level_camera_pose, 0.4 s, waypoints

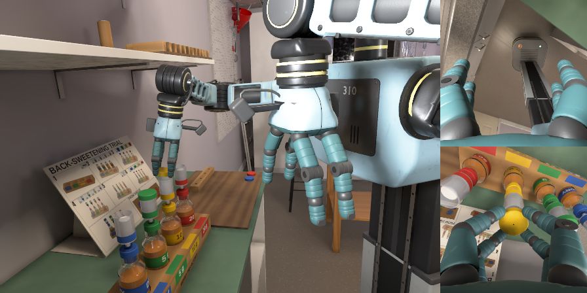R -155 223 682, -21 98 -2, 7 0 -100, 20, tips 19 -18 130, 19 19 130, -19 18 130, -19 -17 130. L 98 154 351, 0 100 0, -26 0 96, 112, tips 19 66 131, 19 -66 131, -19 -66 131, -19 66 131. Base. Camera 485, -2 25 97, 100 6 0
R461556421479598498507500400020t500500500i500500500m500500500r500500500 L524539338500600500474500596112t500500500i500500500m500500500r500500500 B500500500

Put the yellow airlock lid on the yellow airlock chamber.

R462556420479598498507500400005t499509497i500485495m500485495r500515494
